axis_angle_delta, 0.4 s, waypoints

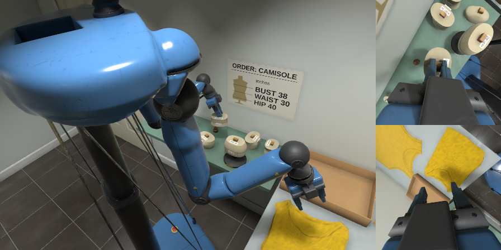R 375 -464 1107, 29 -24 -93, -84 40 -36, 62. L 525 192 1024, 26 -26 -93, -73 -69 -1, 15. Base. Camera -121 -649 1778, 36 70 -61, 84 -53 -10

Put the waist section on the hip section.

right position: 0.0 0.0 0.0
left position: 3.0 -9.4 1.8; rotation: -0.02 0.00 -1.00 23.1; gripper: 0.6
base: 0.0 0.0 0.0
